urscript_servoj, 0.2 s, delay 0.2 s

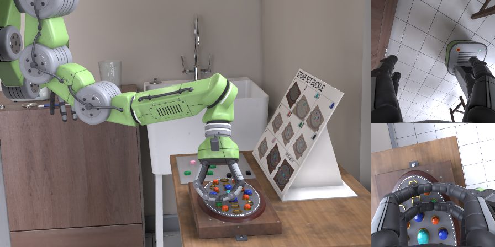R joints 48 -9 52 60 118 117 -56, 302 -591 54, -22 -34 -91, -82 57 -1, 0, tips 18 -7 130, 18 5 130, -18 7 127, -18 -6 127. L joints 49 -36 62 88 62 -150 103, 276 429 85, 0 0 -100, 0 -100 0, 126, tips 18 74 147, 18 -74 147, -18 -74 147, -18 74 147. Torso joints 774. Base. Camera -367 -1688 541, 46 86 -23, 87 -48 -4
servoj([0.8403, -0.1654, 0.8997, 1.0425, 2.0534, 2.0340, -0.9721]) # right
rq_move(255) # right
set_thumb([0.018, -0.007, 0.130]) # right
set_index([0.018, 0.005, 0.130]) # right
set_middle([-0.018, 0.007, 0.127]) # right
set_ring([-0.018, -0.006, 0.127]) # right
servoj([0.8594, -0.6293, 1.0822, 1.5299, 1.0787, -2.6197, 1.7909]) # left
rq_move(0) # left
set_thumb([0.018, 0.074, 0.147]) # left
set_index([0.018, -0.074, 0.147]) # left
set_middle([-0.018, -0.074, 0.147]) # left
set_ring([-0.018, 0.074, 0.147]) # left
set_torso([0.774])
set_base([0.000, 0.000, 0.0000])

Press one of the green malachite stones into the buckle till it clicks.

servoj([0.8000, -0.2159, 0.9598, 1.0625, 1.9759, 2.1254, -0.9837]) # right
rq_move(216) # right
set_thumb([0.018, -0.020, 0.132]) # right
set_index([0.018, 0.019, 0.130]) # right
set_middle([-0.018, 0.018, 0.131]) # right
set_ring([-0.018, -0.018, 0.131]) # right
servoj([0.8634, -0.6277, 1.0863, 1.5250, 1.0834, -2.6238, 1.7906]) # left
set_base([0.000, 0.000, -0.0002])
